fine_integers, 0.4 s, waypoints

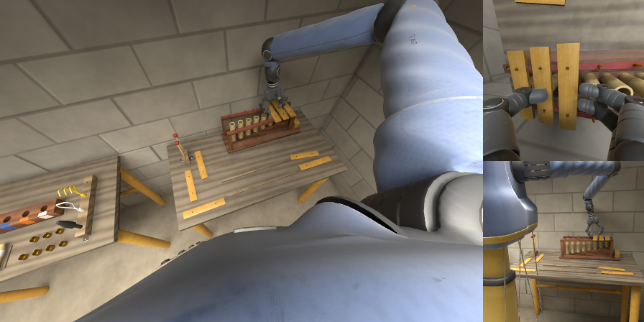R 850 -447 227, 1 -22 -98, 1 98 -22, 49, tips 0 -37 160, 15 35 162, -15 35 162. Base. Head -16 58. Camera 125 -26 929, 50 -14 -85, -28 -96 0
85035,-44677,22673,59,31098,-3437,4906,0,-3676,16018,1517,3476,16154,-1517,3484,16172,0,0,0,-2794,10177

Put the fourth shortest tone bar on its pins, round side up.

76059,-49965,24915,6562,30937,-2833,4943,0,-3686,16063,1517,3514,16166,-1517,3522,16184,-1,2,2,-2789,10175
